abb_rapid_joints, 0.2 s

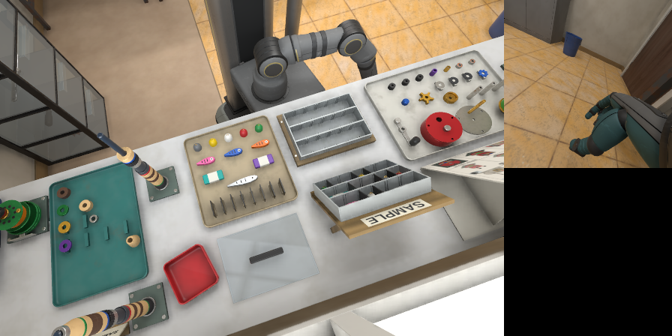R joints -72 76 -7 79 128 24 -110, 207 519 318, -31 14 -94, 41 91 0, 27, tips 13 12 105, 12 67 106, 6 37 63. Torso joints 200. Base. Camera 639 -322 1419, -34 11 -93, 46 89 -6
MoveAbsJ [-71.8,75.6,-7.3,78.8,128.0,23.7,-110.1], vmax, fine, tool0;
g_MoveTo 27.1;
Set_thumb [12.8,12.3,104.7];
Set_index [12.3,66.9,105.7];
Set_middle [5.5,37.0,62.6];
Set_torso [200.1];
Set_base [0.0,0.0,0.0];

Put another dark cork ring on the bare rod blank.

MoveAbsJ [-71.8,76.4,-7.2,78.0,128.2,23.7,-110.2], vmax, fine, tool0;
g_MoveTo 27.0;
Set_thumb [12.6,12.2,104.6];
Set_middle [5.5,37.0,62.1];
Set_torso [174.5];
Set_base [0.0,0.2,0.0];
